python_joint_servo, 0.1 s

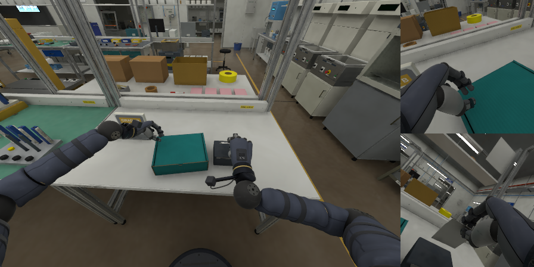R joints 30 43 -65 136 -45 -83 77, 504 -149 191, 82 -9 -57, 57 -6 82, 0, tips 15 40 123, 24 50 125, 6 51 124, -10 42 56, -22 42 51. L joints 54 53 -58 99 67 -41 40, 613 174 133, 7 -50 -86, -98 14 -15, 12, tips 15 -33 124, 24 -60 125, 6 -60 126, -10 -41 66, -21 -39 60. Torso joints 697. Base. Camera 134 -4 594, 73 -3 -68, -5 -100 0
right.servo_j([0.519, 0.744, -1.133, 2.365, -0.781, -1.454, 1.344])
right.gripper.move(0.000)
right.move_thumb(0.015, 0.040, 0.123)
right.move_index(0.024, 0.050, 0.125)
right.move_middle(0.006, 0.051, 0.124)
right.move_ring(-0.010, 0.042, 0.056)
right.move_little(-0.022, 0.042, 0.051)
left.servo_j([0.944, 0.926, -1.019, 1.723, 1.173, -0.720, 0.694])
left.gripper.move(0.012)
left.move_thumb(0.015, -0.033, 0.124)
left.move_index(0.024, -0.060, 0.125)
left.move_middle(0.006, -0.060, 0.126)
left.move_ring(-0.010, -0.041, 0.066)
left.move_little(-0.021, -0.039, 0.060)
torso.move(0.697)
base.move(0.000, 0.000, 0.000)

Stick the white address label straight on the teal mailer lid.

right.servo_j([0.519, 0.744, -1.133, 2.365, -0.781, -1.453, 1.345])
right.move_thumb(0.016, 0.048, 0.120)
right.move_index(0.022, 0.044, 0.123)
right.move_middle(0.006, 0.047, 0.122)
right.move_little(-0.021, 0.041, 0.051)
left.servo_j([0.944, 0.923, -1.019, 1.721, 1.166, -0.720, 0.698])
left.move_little(-0.021, -0.038, 0.060)
